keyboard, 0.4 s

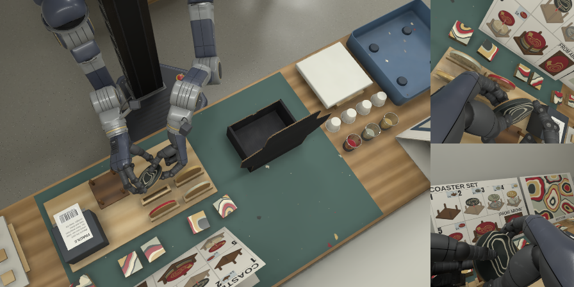R -157 1033 298, 63 68 -39, -23 -32 -92, 84, tips 15 -2 125, 23 97 125, 6 97 125, -10 41 57, -22 42 51. L -134 1027 307, -77 41 -50, -62 -67 41, 8, tips 15 -36 124, 24 -60 125, 7 -59 125, -10 -43 56, -22 -42 51. Base. Camera 1211, 3 93 36, 100 -3 0

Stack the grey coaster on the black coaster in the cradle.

R> a18 f12 s9 q1 j1 x15 index 0 1 0 ring -1 1 -1 L> d12 r2 w6 e1 l1 z20 thumb 0 10 0 index 0 -8 1 middle 0 -9 0 ring 0 1 5 little 0 1 4
